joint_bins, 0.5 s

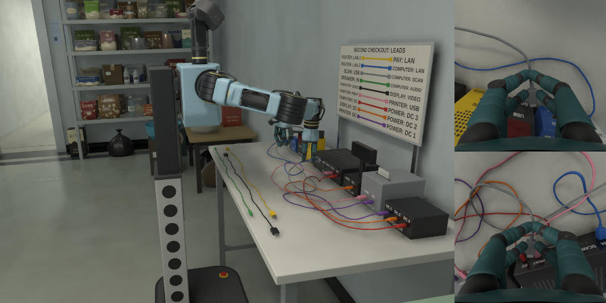R joints 75 40 -88 98 80 -84 -11, 467 -147 99, -4 1 -100, 36 93 -1, 0, tips 19 -2 130, 19 8 130, -19 14 129, -19 -12 129. L joints 58 43 -69 97 69 -91 -22, 472 185 79, -5 -2 -100, -32 95 0, 0, tips 18 3 131, 19 -6 132, -19 -9 130, -19 17 130. Torso joints 770. Base. Camera -111 -1458 560, 17 94 -29, 98 -19 -3

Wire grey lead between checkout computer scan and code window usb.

118 70 120 81 117 136 82 0 128 128 128 128 128 128 128 128 128 128 128 128 126 125 121 118 124 138 74 0 128 128 128 128 128 128 128 128 128 128 128 128 128 128 128 128
